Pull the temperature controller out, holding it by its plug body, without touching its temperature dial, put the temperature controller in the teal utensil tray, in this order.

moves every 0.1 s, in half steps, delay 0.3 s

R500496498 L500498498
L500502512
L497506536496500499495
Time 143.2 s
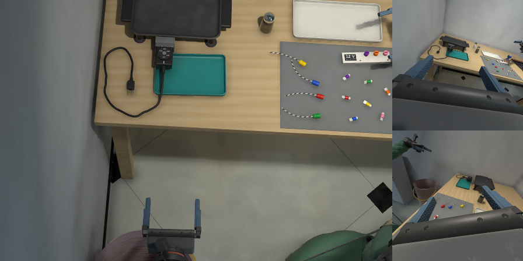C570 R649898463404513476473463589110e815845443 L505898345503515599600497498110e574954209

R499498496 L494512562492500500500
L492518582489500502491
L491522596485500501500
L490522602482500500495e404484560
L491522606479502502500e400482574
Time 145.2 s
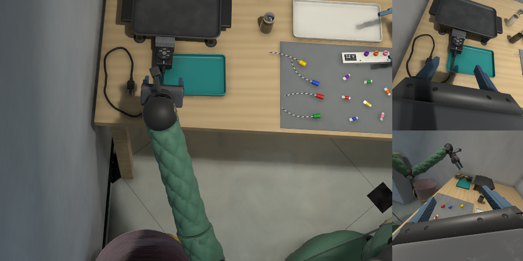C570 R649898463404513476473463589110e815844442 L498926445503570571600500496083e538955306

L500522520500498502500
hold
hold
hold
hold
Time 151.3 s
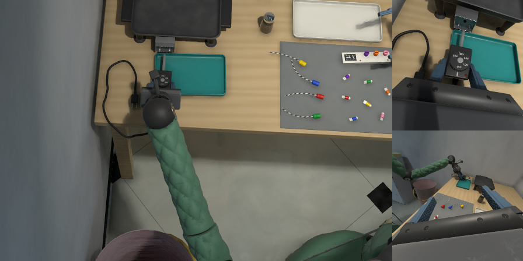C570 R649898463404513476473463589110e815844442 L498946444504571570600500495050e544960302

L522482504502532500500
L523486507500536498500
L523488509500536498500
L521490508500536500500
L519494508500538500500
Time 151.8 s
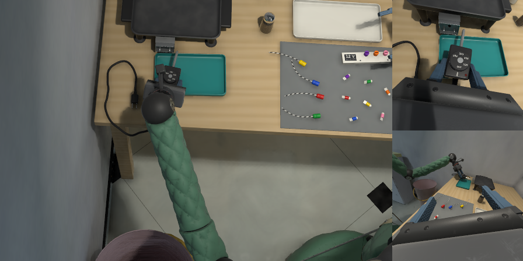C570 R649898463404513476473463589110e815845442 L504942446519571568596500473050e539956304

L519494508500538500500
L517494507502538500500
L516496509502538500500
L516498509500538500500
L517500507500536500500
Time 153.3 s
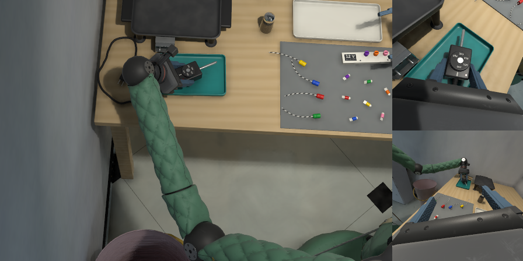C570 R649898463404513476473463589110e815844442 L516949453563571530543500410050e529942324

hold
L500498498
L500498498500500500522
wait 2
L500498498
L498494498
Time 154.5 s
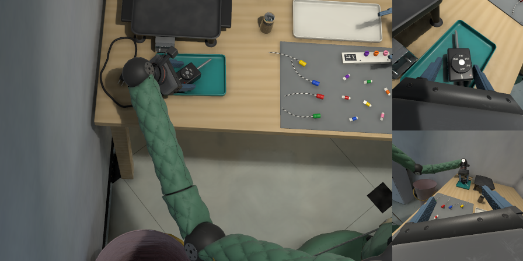C570 R649898463404513476473463589110e815844442 L515948453563571530543500410072e528941324

L465420481e442442493
L471424482e447442491
L476432485e456448495
L480448488e473464505
L487462491
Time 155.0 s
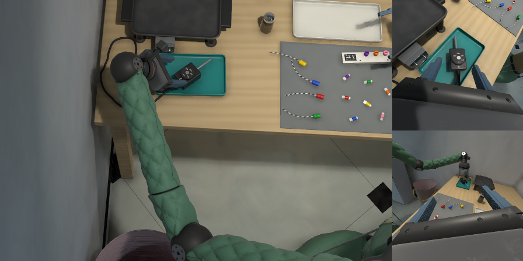C570 R649898463404513476473463589110e815844442 L507931449563571530543500410072e516929320

L493478495
hold
hold
hold
hold
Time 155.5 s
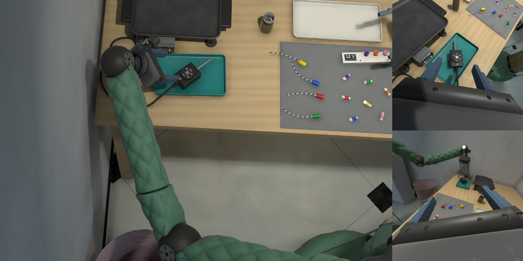C570 R649898463404513476473463589110e815844442 L503921447563571530544500410072e511924319

hold
hold
hold
hold
hold
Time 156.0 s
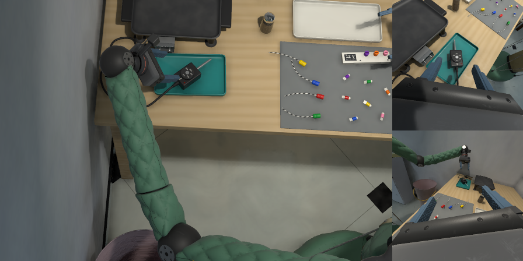C570 R649898463404513476473463589110e815844442 L503921447563571530543500410072e512925319

hold
hold
hold
hold
hold
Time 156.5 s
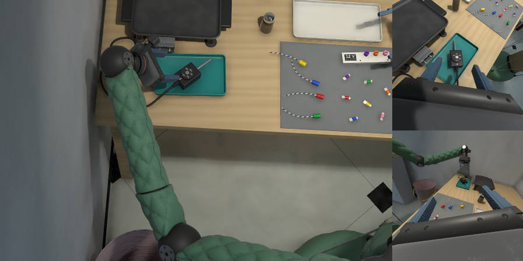C570 R649898463404513476473463589110e815844442 L503921447563571530543500410072e512925319

done
